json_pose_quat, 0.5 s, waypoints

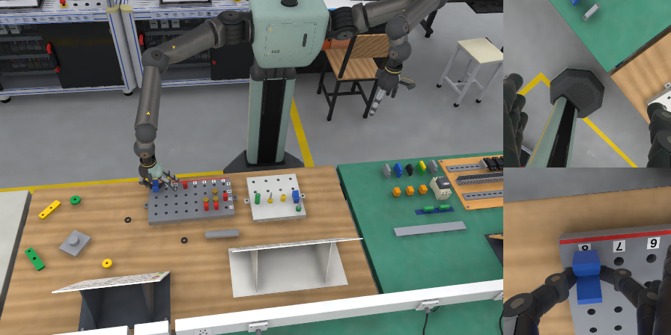R 506 -588 56, -1 3 -100, 0 100 3, 17, tips 0 -18 144, 23 88 141, 0 17 146, -23 78 145. L 404 327 355, 0 0 -100, 72 -69 0, 126, tips 0 76 145, 23 -74 147, 0 -74 147, -23 -74 147. Base. Camera 1535 -375 1379, -63 11 -77, 13 99 4
{"right": {"position": [0.506, -0.588, 0.056], "rotation": [0.006, -0.001, -1.000, -0.014], "gripper": 0.017, "thumb": [0.000, -0.018, 0.144], "index": [0.023, 0.088, 0.141], "middle": [0.000, 0.017, 0.146], "ring": [-0.023, 0.078, 0.145]}, "left": {"position": [0.404, 0.327, 0.355], "rotation": [0.001, -0.919, -0.394, 0.000], "gripper": 0.126, "thumb": [0.000, 0.076, 0.145], "index": [0.023, -0.074, 0.147], "middle": [0.000, -0.074, 0.147], "ring": [-0.023, -0.074, 0.147]}, "base": [0.000, 0.000, 0.000]}

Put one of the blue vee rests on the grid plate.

{"right": {"position": [0.506, -0.587, 0.047], "rotation": [0.002, -0.001, -1.000, -0.010], "gripper": 0.003, "thumb": [0.000, 0.003, 0.134], "index": [0.023, 0.089, 0.140], "middle": [0.000, -0.015, 0.130]}, "left": {"position": [0.405, 0.327, 0.355], "rotation": [-0.003, -0.921, -0.390, 0.000]}}
